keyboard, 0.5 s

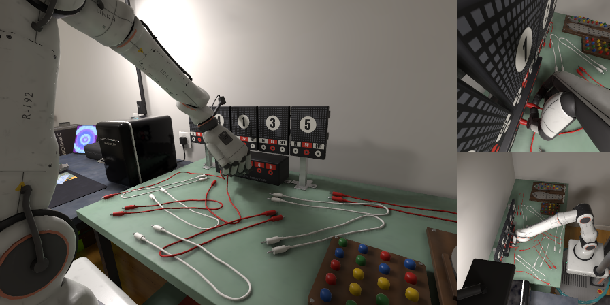R 5 285 741, 0 87 49, 75 32 -57, 0, tips 23 55 153, 26 80 156, 10 64 90, -14 60 80, -31 59 72. Base. Camera 1097, -2 28 96, 100 6 0

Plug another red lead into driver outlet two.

> d1 f1 w4
